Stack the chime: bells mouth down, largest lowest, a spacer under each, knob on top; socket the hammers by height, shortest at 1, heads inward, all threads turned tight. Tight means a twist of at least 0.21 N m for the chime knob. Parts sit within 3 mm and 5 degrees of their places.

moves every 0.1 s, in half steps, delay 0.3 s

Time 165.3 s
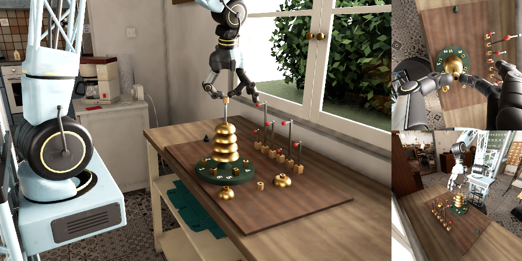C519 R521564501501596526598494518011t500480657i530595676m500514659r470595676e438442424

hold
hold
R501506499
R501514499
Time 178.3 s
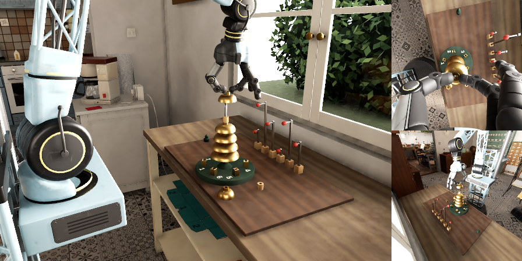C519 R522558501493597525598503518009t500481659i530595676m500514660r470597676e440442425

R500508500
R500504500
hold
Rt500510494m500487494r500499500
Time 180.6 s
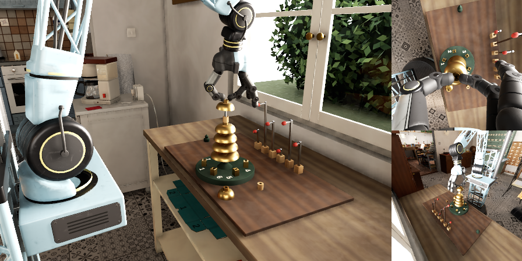C519 R521564501493596525598503518008t500482658i530595676m500514661r470594676e442443426

R500536500
R500526500
R500518500
R500510500
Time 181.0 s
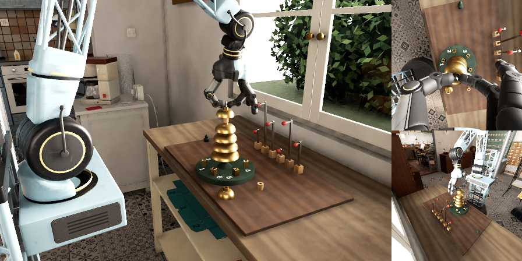C519 R521571501493597525598503518009t500482658i530595676m500514661r470594676e445444429

hold
Rt500509495m500485490
R501500499
hold
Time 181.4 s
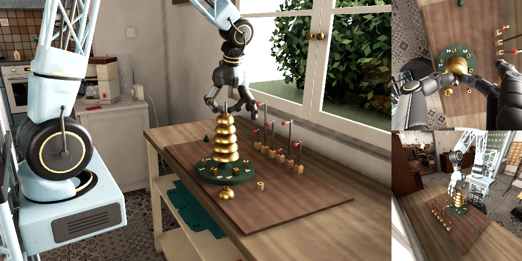C519 R521575501493597525598503518009t500482658i530595676m500514661r470594676e446444430

hold
R500500500
hold
hold
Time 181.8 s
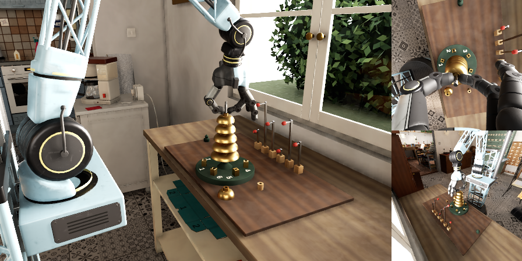C519 R521575501493597525598503518009t500482659i530595676m500514661r470594676e446444430

Rt500505497m500492496
R501500499t500500499m500499500
Rt500499500m500501500
Rt500499500
Rt500498500m500502500
Ri500502499m500503500r500502499
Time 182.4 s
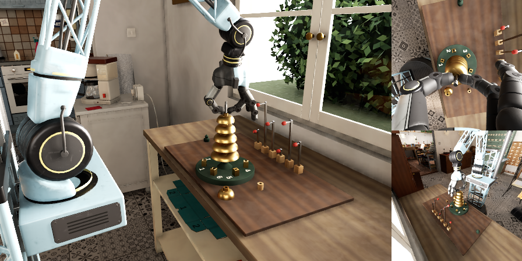C519 R521575501493597525598503518009t500482659i530595676m500514661r470594676e446444430

Rt500495500i500508496m500506500r500509496
Rt500493500i500517491m500508500r500516492
Rt500492500i500517490m500509500r500517490
Ri500516489r500516489
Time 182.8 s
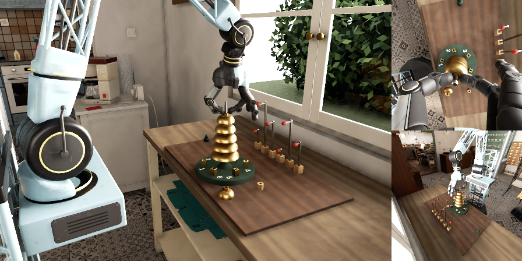C519 R521575500493597525598503518013t500480658i530596676m500516661r470595676e446444430

Rt500497499i500512490m500503499r500514490
Ri500510492r500511492
hold
R499496499i500504497r500503498
